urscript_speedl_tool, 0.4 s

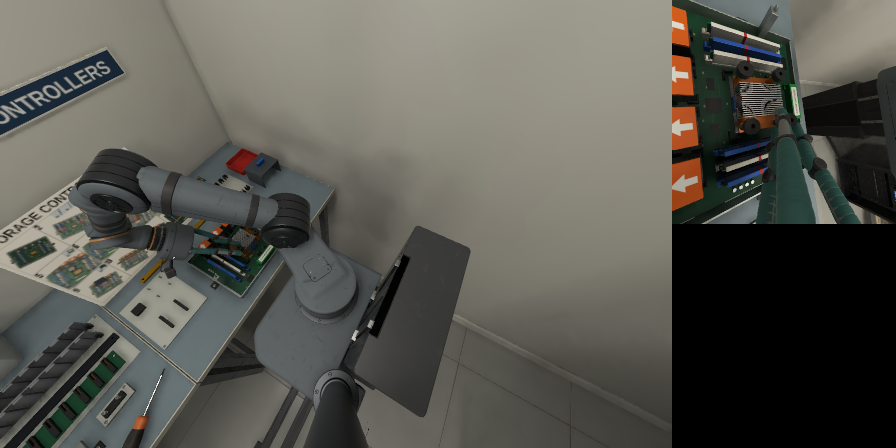R -332 680 303, 66 73 18, 69 -69 21, 24. Base. Camera 751, 0 86 51, 100 0 0

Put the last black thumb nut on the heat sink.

speedl(in_tool([0.001, -0.010, 0.009, 0.00, 0.00, 0.00]), a=5)
rq_move(218)
set_base([0.000, 0.000, 0.000])
